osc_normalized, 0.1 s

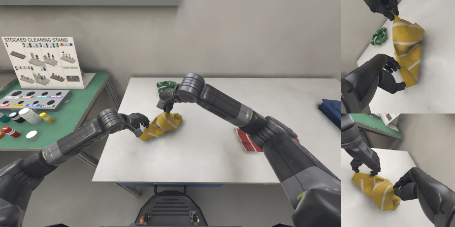R 480 19 945, 4 3 -100, 79 61 5, 0, tips 12 39 124, 21 50 126, 4 47 111, -12 50 118, -26 53 107. L 441 146 831, 1 -1 -100, -87 48 -2, 43, tips 15 -18 124, 21 -76 125, 4 -76 125, -12 -77 122, -28 -79 109. Base. Head 0 47. Camera 94 1 1374, 65 0 -76, 0 -100 0

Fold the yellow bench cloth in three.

[0.000, 0.000, 0.000, 0.000, 0.000, 0.000, 1.00, 0.000, 0.000, 0.000, 0.000, 0.000, 0.000, 0.000, 0.000, 0.000, 0.000, 0.000, 0.000, 0.000, 0.000, 0.000, 0.001, -0.002, -0.030, 0.000, 0.000, 0.000, 0.10, 0.000, 0.000, 0.000, 0.000, 0.000, 0.000, 0.000, 0.000, 0.000, 0.000, 0.000, 0.000, 0.000, 0.000, 0.000, 0.000, 0.000, 0.000, 0.000, 0.000]
